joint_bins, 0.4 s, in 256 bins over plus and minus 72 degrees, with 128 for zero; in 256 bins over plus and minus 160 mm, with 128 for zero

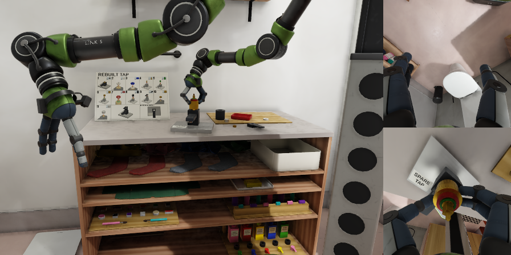R joints 4 24 65 39 -80 100, 632 -196 125, 0 -1 -100, -31 -95 1, 39, tips 0 -28 128, 12 27 130, -12 27 130. L joints 41 32 52 -27 -114 -45, 443 593 129, 0 0 -100, -100 0 0, 126, tips 0 75 145, 12 -74 147, -12 -74 147. Torso joints 782. Base. Camera -142 906 344, 56 -79 -24, -81 -58 1

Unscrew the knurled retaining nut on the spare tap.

126 144 101 117 99 73 48 128 128 128 128 128 128 128 128 128 128 128 128 128 128 128 255 128 128 128 128 128 128 128 128 128 128 128 128 128
